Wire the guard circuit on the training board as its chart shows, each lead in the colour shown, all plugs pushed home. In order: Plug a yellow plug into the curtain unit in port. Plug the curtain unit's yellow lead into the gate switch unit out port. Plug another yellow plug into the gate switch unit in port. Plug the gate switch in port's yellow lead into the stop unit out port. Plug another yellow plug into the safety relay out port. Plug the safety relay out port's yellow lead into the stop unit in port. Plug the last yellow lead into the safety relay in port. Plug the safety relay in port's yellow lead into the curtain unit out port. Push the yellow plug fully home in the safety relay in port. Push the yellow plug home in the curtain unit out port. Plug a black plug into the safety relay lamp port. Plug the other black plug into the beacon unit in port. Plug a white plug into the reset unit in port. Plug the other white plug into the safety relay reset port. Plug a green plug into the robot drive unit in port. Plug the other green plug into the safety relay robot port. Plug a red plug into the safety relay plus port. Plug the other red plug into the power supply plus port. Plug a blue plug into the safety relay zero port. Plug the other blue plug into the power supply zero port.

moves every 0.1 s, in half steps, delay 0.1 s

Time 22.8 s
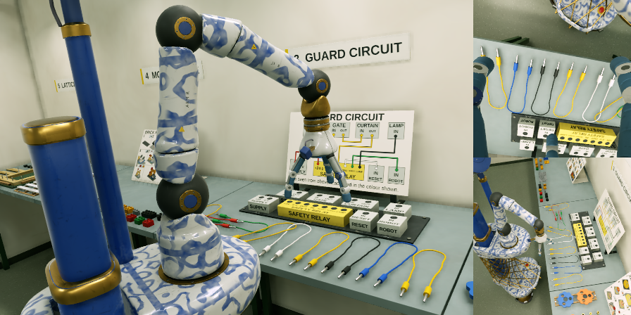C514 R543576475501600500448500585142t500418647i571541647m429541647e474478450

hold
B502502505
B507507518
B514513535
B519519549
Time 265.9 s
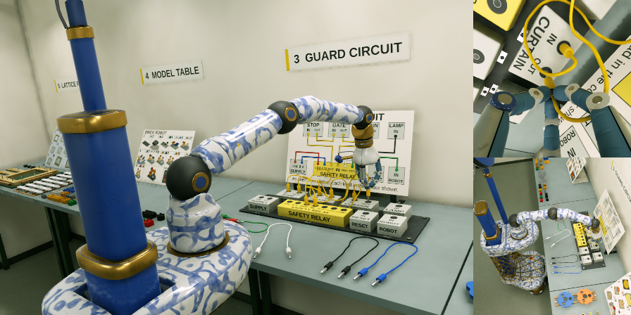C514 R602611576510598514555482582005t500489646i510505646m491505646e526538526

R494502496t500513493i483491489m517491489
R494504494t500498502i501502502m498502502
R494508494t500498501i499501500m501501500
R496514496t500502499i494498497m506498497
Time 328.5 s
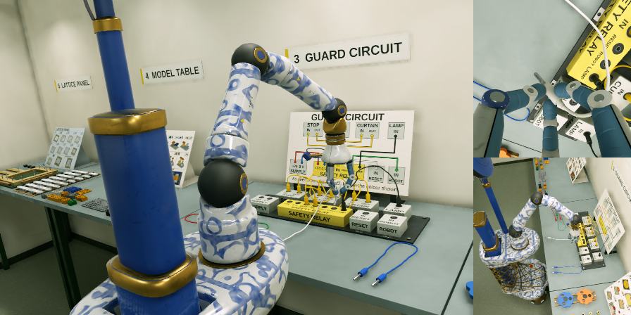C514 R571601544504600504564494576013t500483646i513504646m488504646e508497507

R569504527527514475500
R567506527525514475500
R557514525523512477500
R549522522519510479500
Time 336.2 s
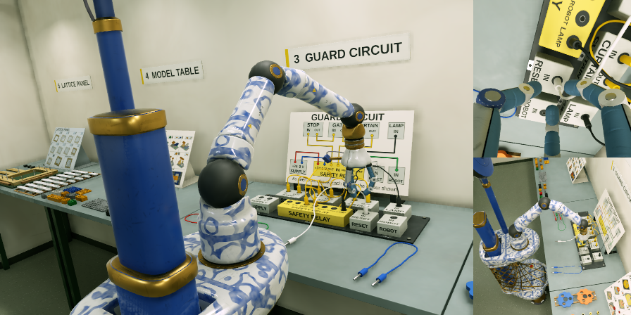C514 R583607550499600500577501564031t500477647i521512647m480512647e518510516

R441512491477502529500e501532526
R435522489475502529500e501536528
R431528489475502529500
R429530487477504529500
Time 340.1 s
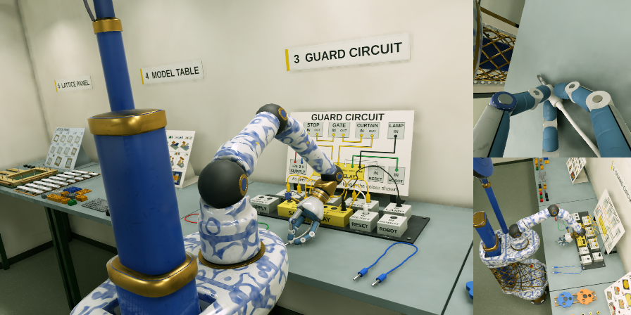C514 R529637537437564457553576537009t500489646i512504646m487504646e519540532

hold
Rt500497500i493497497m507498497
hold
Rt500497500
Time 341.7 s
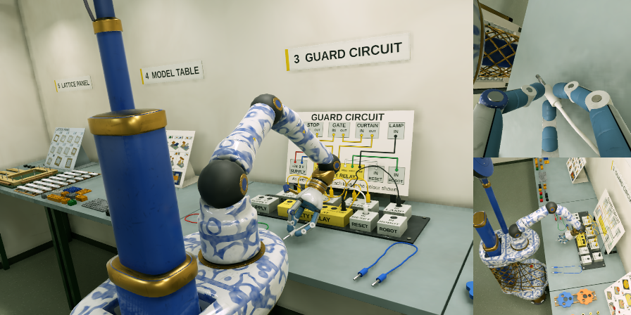C514 R530629539443571459557570543014t500481646i512503646m486504646e516531530

R524444531521486475500
R528448533521486475500
R528450535523486475500
R528452535523486475500
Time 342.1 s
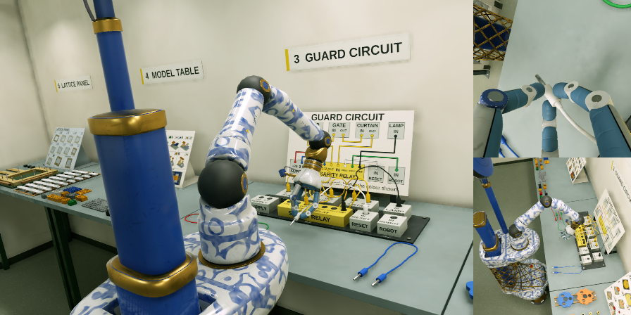C514 R537617546464588467564548559014t500481646i512503646m486504646e506514524

R530452535523486477500
R530454537525486477500e469458475
R530458537527486477500
R530462535527488477500
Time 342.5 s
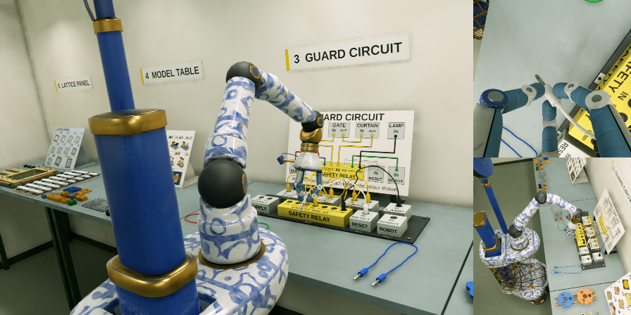C514 R543608553481596480564528571014t500481646i512503646m486504646e501507520

R534472536527490477500
R532484539527492477500
R532492539529492477500
R534498538529494479500
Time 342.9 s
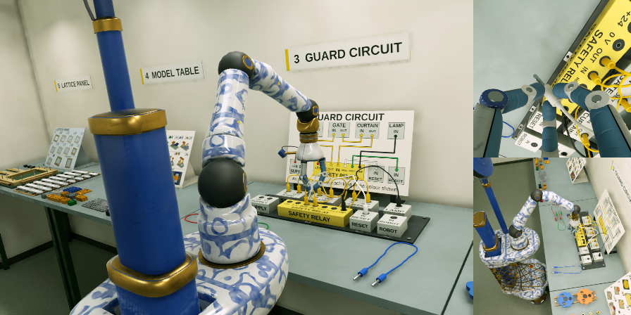C514 R551602563501600501560498580014t500481646i512503646m486504646e498499514

R536502538529496479500
R534506538529496479500
R528514533527496481500
R525522527525496483500
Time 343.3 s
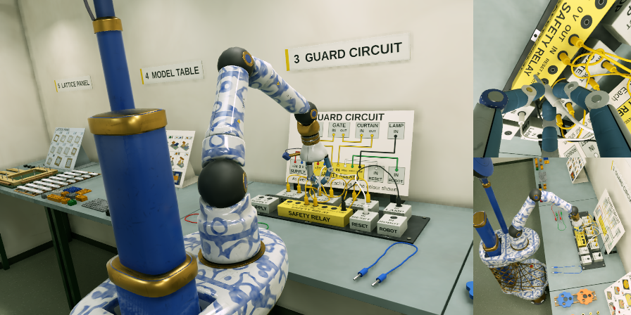C514 R559602572516596523555472579014t500481646i512503646m486504646e499498512

R519534517519498487500
R510542510514498491500
R504530504
R500512500502500498500
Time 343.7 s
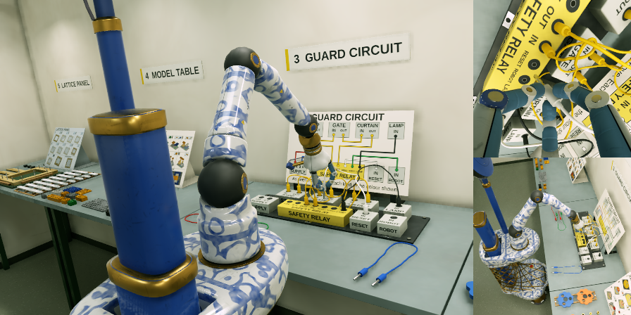C514 R563608576523591534551459576014t500481646i512503646m486504646e504499512

R498502498
hold
R500502500
R500508502
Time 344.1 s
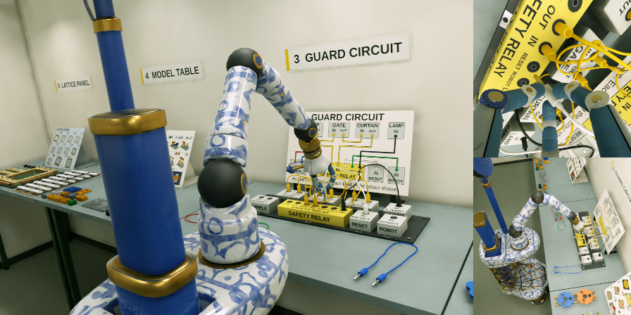C514 R563610576524591535550458575014t500481646i512503646m486504646e504499512

R498514502
R498518502
R498518502
R498514502
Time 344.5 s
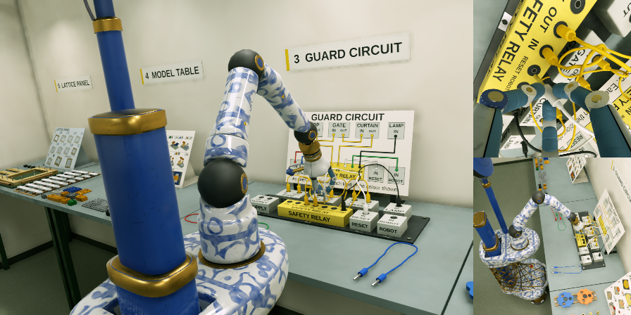C514 R562613577524591535550458575014t500481646i512503646m486504646e505501513

R500512500
R500510498
R500508498
R498506496
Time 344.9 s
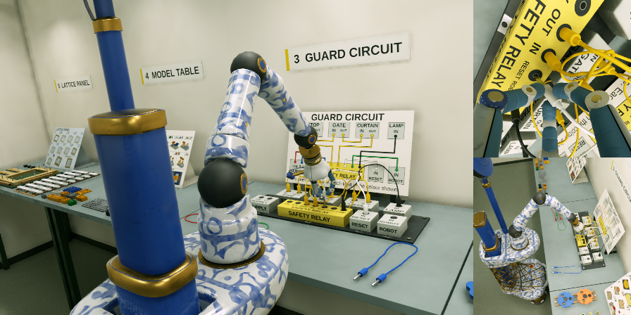C514 R562616577524591535550458575014t500481646i512503646m486504646e507502514

R496504494
R496502492
R496504492
R498504494
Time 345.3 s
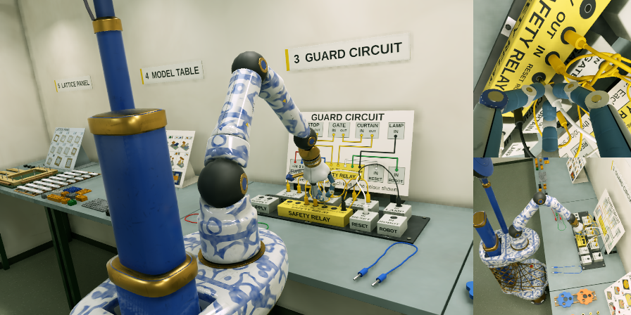C514 R562617576524591535550457575014t500481646i512503646m486504646e507502513

hold
hold
hold
hold
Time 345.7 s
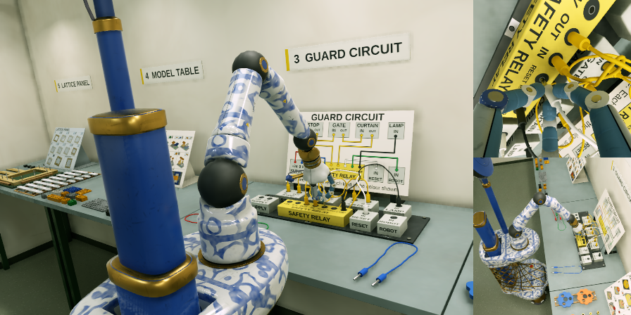C514 R561617575524591535550458575014t500481646i511503646m486504646e508502513

Ri496499498m504500498
R500502500i499500500m501500500
Rt500499500i501501500m499500500
Rt500498500i501501500m499501500
Rt500499500i501501500
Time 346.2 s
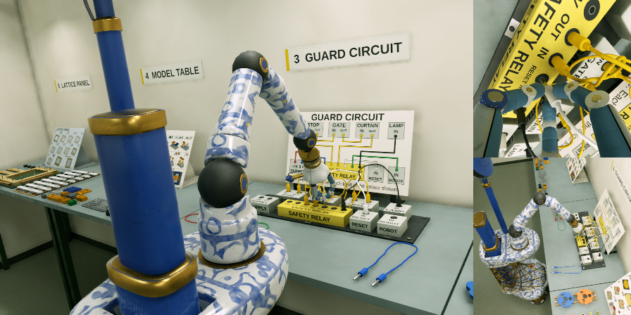C514 R561617575524591535550458575016t500481646i512503646m485504647e508502513

Rt500502500
Rt500503500
hold
hold
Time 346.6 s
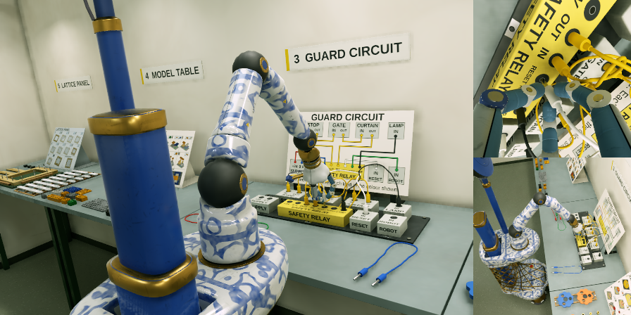C514 R561618575524591535550458575016t500482646i513504646m484505646e508502513

hold
R500498500
R500494500500500502500
R500484502490500508500
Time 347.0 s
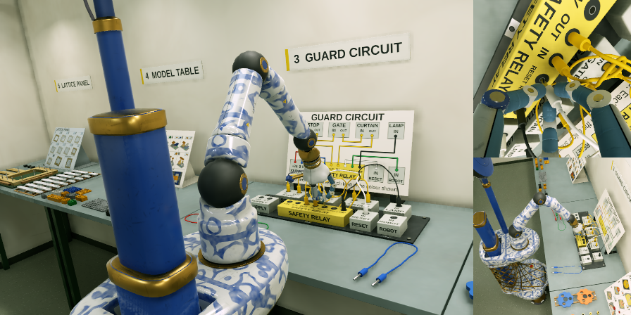C514 R561617575524591535550458575016t500483646i513504646m484505646e508502513

R500476502479500517500e463518532
R500474504471500519500e472528537
R500478502473500517500i501501500m499501500e491530530
R502488498483500511500t500499500i504504500m499503500
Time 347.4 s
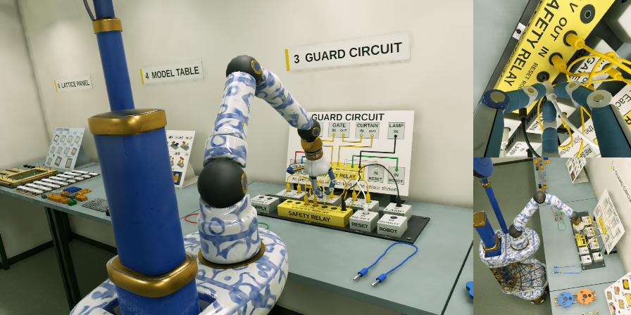C514 R561613575514596523554473580016t500483646i513504646m484505646e503505518

Rt500499501i503505500
Rt500498501m500503500
hold
Rt500502500i497499500m503500500
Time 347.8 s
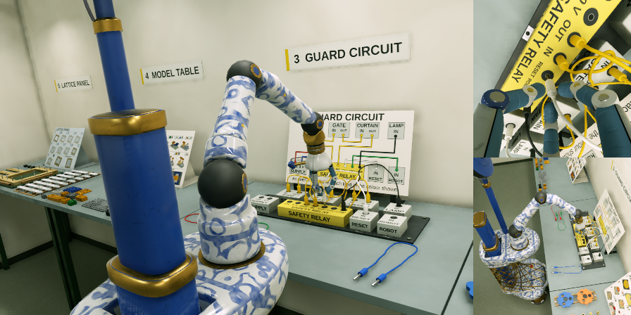C514 R561612575510598515555482582021t500482646i516508646m484508646e503507520

R502500498t500505500i496498500m504498500
Rt500505500i496498500m504498500
R502500498t500505500i496498500m504498500
Rt500501500i499500500m501500500
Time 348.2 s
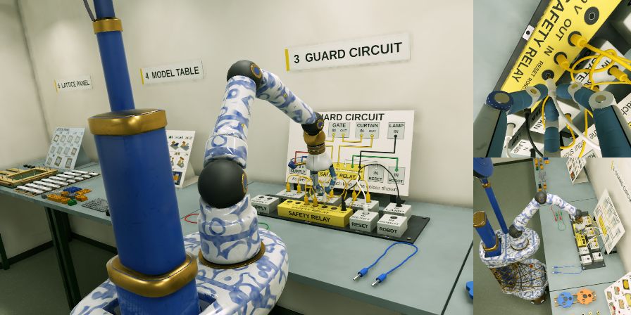C514 R561612574510598515555482582012t500487647i512507647m488507646e503507520

R500502498t500506497i492496496m508495496
R498502498t500502500i498499500m502499500
R498506500t500504499i495497498m505497498
R498510500t500503499i495498498m505498498
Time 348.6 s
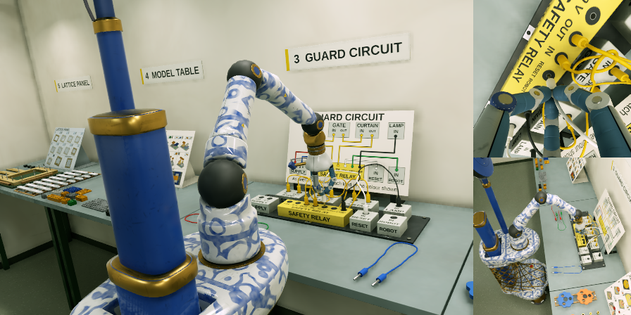C514 R561613574510598515555482582004t500490646i509505646m491505646e503507520

R500516498498500500500t500504498i494497497m506497497
R500522498
R500526500
R500524500t500503499i493497497m507497497
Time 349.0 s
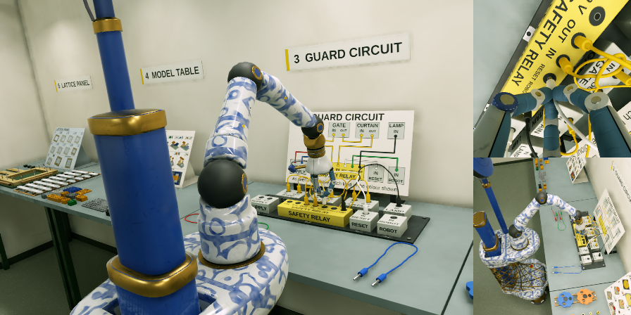C514 R561615574510598515555482582002t500492645i508503645m491504645e504508521

R498530498t500503498i492497496m508497496
R498534498t500502499i493498497m507498497
R498524498t500503499i492497497m508497497
Rt500502500i493498498m507498498
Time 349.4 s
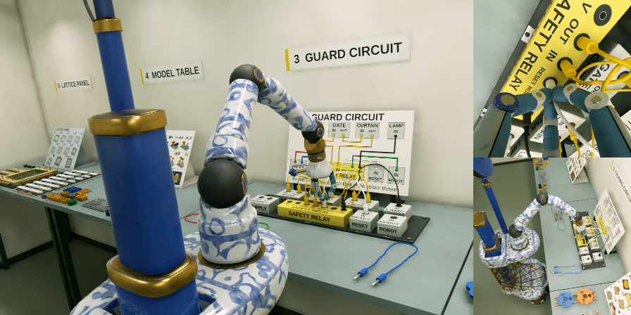C514 R561618574510598515555482582000t500494644i508503644m491504644e505510522

Rt500501500i495499499m505499499
hold
Rt500500499
R498510498t500496500i499500499m502500499
R498506498t500489502i506505501m495504501
R498504500t500485503i511507502m490507502
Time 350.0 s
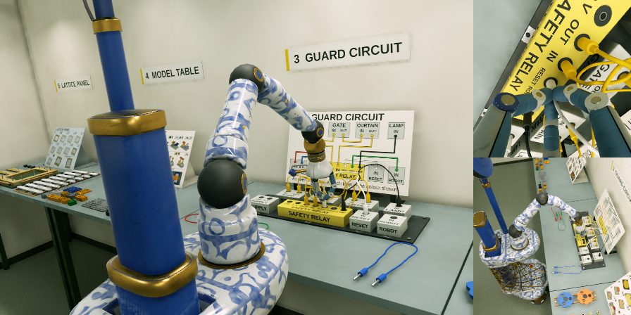C514 R561618574510598515555482582002t500493644i508504645m491504645e505510522

R500500500t500488502i511507502m490507502
R500492500
R498484500500502500500i507504501m497502500
R490458498498504502500i506503501
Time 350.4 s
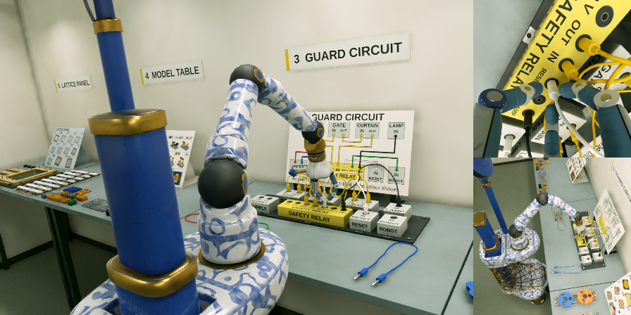C514 R561618574510598515555482582027t500478647i517510646m481511647e505510522

R482434495494508504500
R465432490490516508500i501500500
R449446486485522511500i498499500
R431460481483526515500
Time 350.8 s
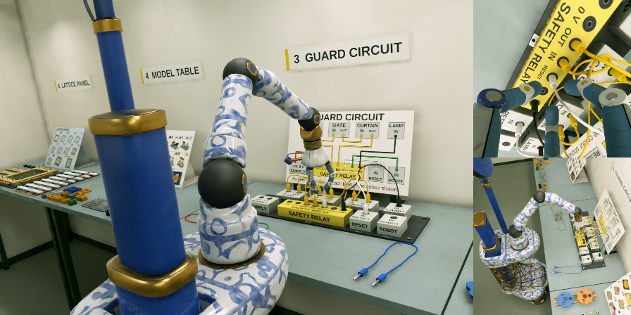C514 R556607573507599510561487578032t500477647i522513647m480512646e500505519

R419470478483530517500e458486496
R411476472483530517500e458488494
R405482473483530519500e463486490
R406490470483530521500
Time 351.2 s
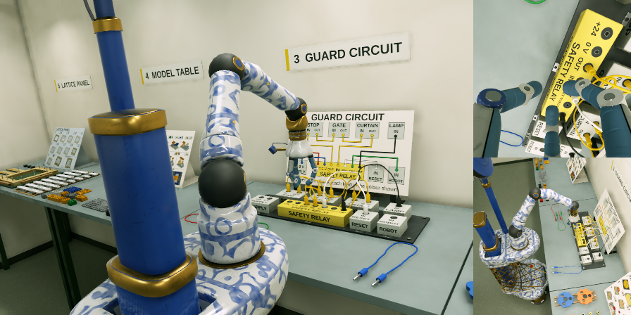C514 R539600567497600498576503565030t500477647i520512647m480512646e490501517

R411498472485528521500
R419514474489524519500
R433524477491520514500
R461518488494512508500
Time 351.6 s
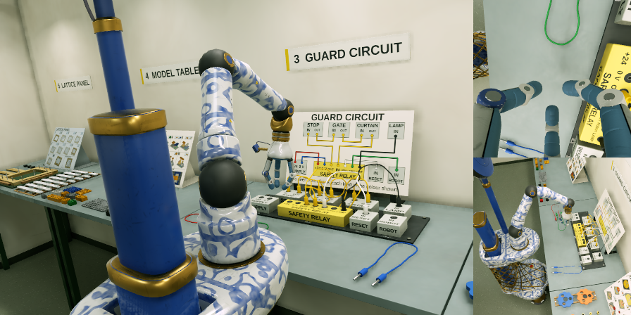C514 R520600561482598490586520547030t500477647i520512647m480512646e485498514

R486506497498504504500
hold
hold
hold
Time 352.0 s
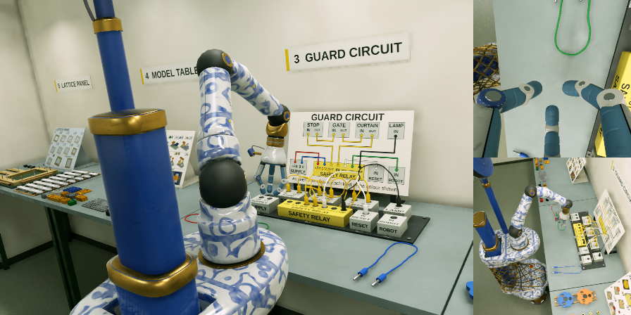C514 R514602560478597489588525542030t500477647i520512647m480512646e484498514

B500505500
B500515499
B499526499
B499534499
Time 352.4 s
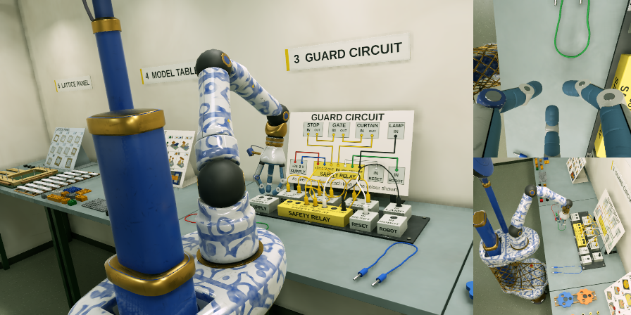C514 R511602562478597489588525541030t500477647i520512647m480512646e479498518

B500539498
B500542498
B499541498
B499536498
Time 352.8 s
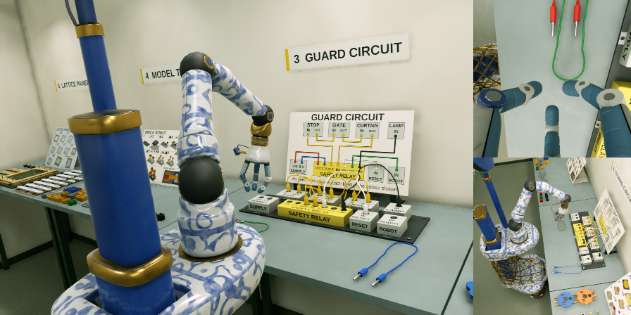C514 R500602571478597489588525541030t500477647i520512647m480512646e469498526

B499528499
B500519499
hold
hold
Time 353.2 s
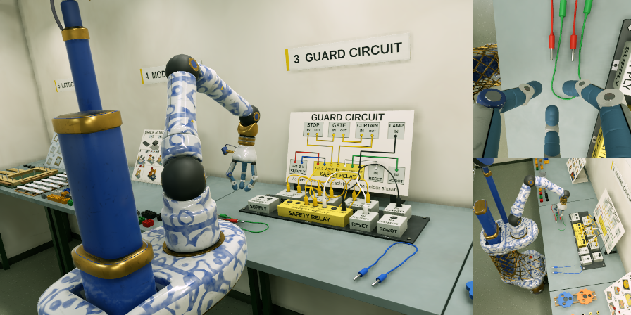C514 R490602579478597489588525541030t500477647i520512647m480512646e460498533

hold
hold
hold
hold
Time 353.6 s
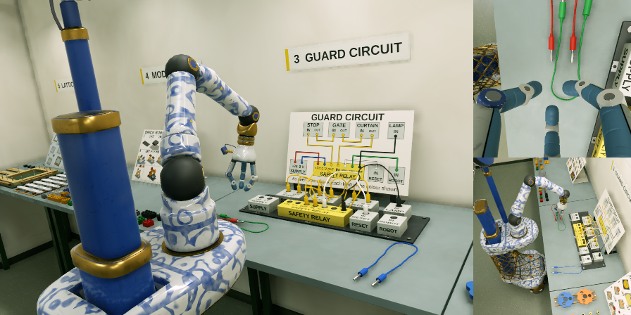C514 R490602579478597489588525541030t500477647i520512647m480512646e459498533

R494512510496514506500
R487526521495530514500
R485532525495536518500
R487530523497534518500
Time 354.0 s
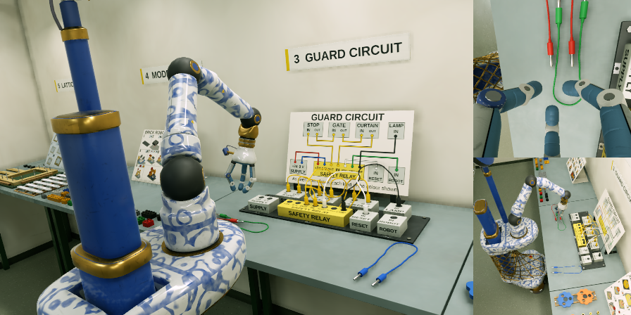C514 R488605581472595490590530530030t500477647i520512647m480512646e461501536

R485530523497534518500
R485530523499536518500
R485530521501536518500
R487528519501536518500
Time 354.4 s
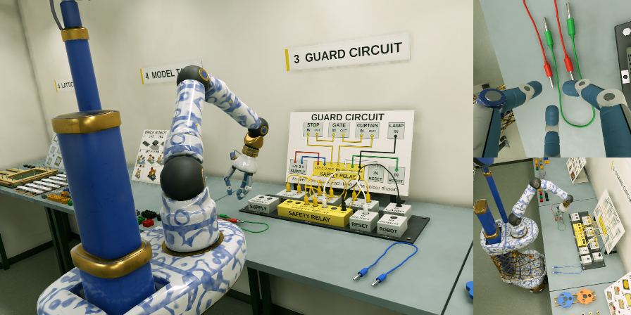C514 R484612587455590498589545503030t500477647i520512647m480512646e467508543

R487524521503536518500
R489522519505534518500
R487520517505534518500e516510505
R487518515507536518500e514508503
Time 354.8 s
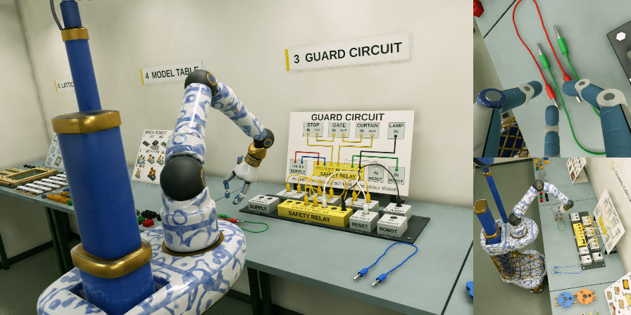C514 R481617592445583512580556481030t500477647i520512647m480512646e472511544

R489518515507536516500
R489518515509536516500
R487522515509536516500
R487526517511534515500
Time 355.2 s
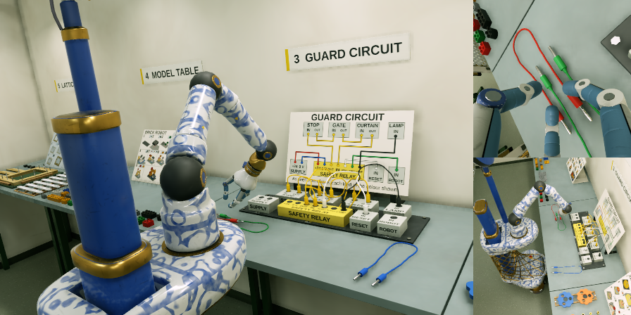C514 R479620596441575529567566466030t500477647i520512647m480512646e474512544

R485534519511534514500
R485540517511532514500
R490528508508520508500
hold
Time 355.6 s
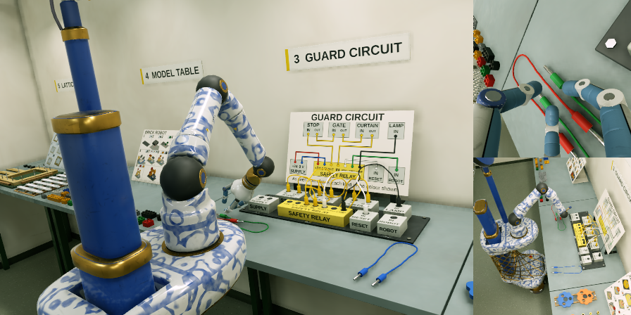C514 R475627600443566549549575456030t500477647i520512647m480512646e479516546

hold
hold
hold
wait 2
R498498502
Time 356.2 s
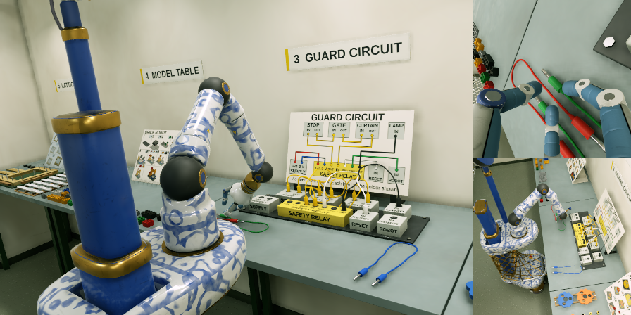C514 R475629601444564552547577456030t500477647i520512647m480512646e479517546

hold
hold
hold
R485512511494498492500
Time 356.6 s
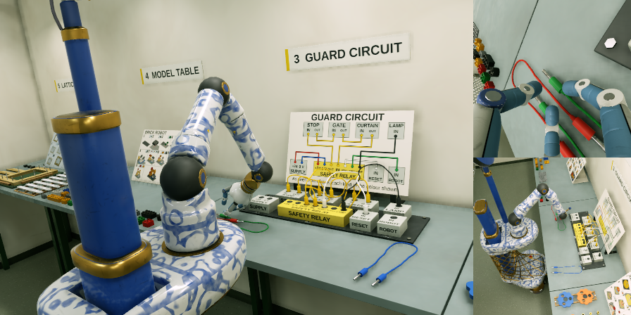C514 R475628601444564552547577456030t500477647i520512647m480512646e479516546

R471524519487496487500
R471530517489496488500
R484528509494498494500e479518515
R494524502
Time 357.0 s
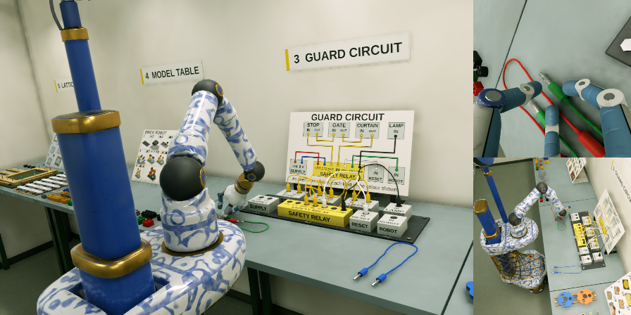C514 R470634604447572546553570452030t500477647i520512647m480511646e473519549

R498518502
R498514502
Rm500505502
Ri501505502m500507503
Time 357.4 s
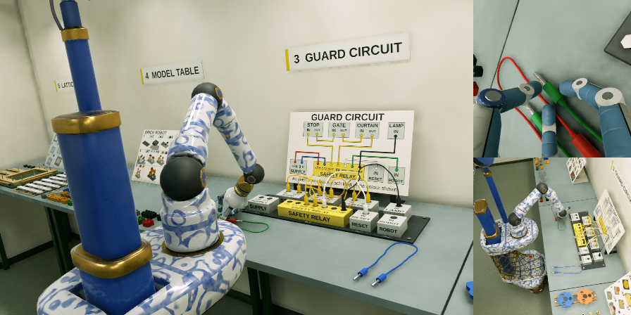C514 R470636604447572546554570452026t500477647i519507645m481506644e473520550

Ri501506502m499509504
Ri501507502
Rm499511503
Rt500502500i499505502m501508503
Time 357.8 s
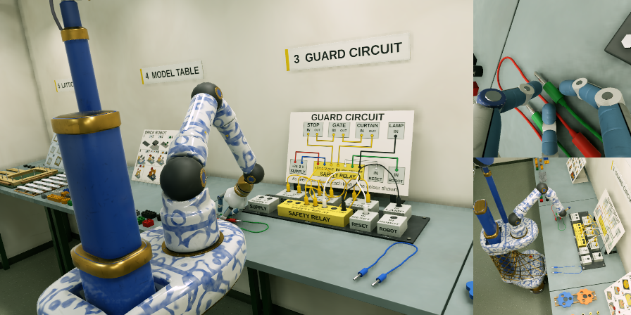C514 R470636604447572546554570452026t500477647i519508646m481506645e473520550

R496506502t500506500i496502501m504503502
R496504502i496501501m504502501
Rt500506500i495500501m505501501
Rt500506500i496499501m505501501
R500502502t500506500i495499501m505501501
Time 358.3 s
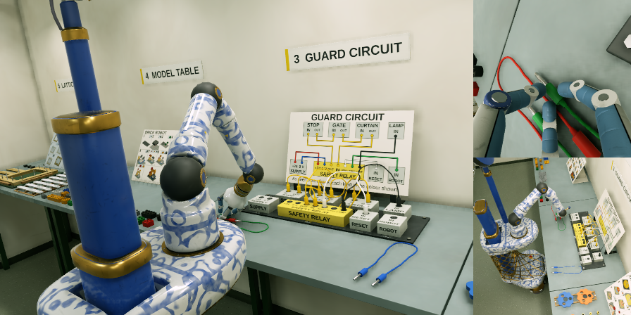C514 R469636604447572546554570452015t500484647i515507646m485504646e473520550

Rt500506500i495499500m506501501
Rt500506500i499502500m501504500
Rt500502499i496500499m504502499
Rt500506497i491496496m509499496
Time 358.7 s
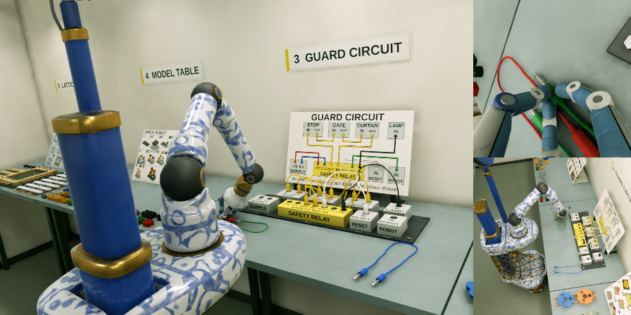C514 R469636604447572546554570452009t500490648i513506648m487503647e473520550

Rt500507496i489495495m512497496
Ri489495494m512497495
Rt500508496i488495494m512497495
Ri487494494m513496494
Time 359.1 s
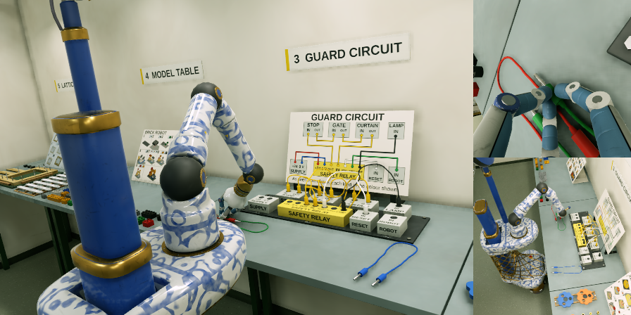C514 R469636604447572546554570452007t500491647i512505647m488503647e473520550

Rt500509496i486494493m514496493
Rt500499499
Rt500497499i491496495m509498496
Ri491496496
